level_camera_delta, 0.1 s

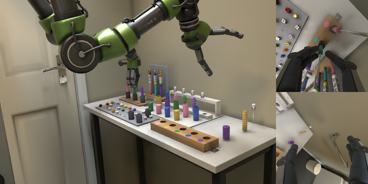R 267 116 927, 78 58 26, 61 -79 -5, 126, tips 0 -75 146, 12 74 147, -12 74 147. L -40 321 1498, -1 100 -3, 42 3 91, 16, tips 0 17 145, 12 -16 146, -12 -16 147. Base. Camera 416, -2 24 97, 100 7 0

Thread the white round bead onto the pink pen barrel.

R500500500i500500500m500500500 L500451499t500500500i500500500m500500500 B500500500
